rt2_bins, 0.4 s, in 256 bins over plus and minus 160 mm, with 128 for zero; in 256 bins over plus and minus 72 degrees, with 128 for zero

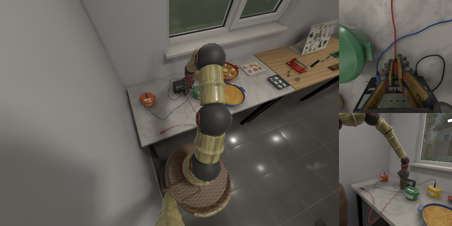R 627 -255 45, 0 -1 -100, 3 100 -1, 9. Camera 42 162 888, 46 -20 -86, -39 -92 0

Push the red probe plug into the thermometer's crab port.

0 128 130 129 128 128 128 255
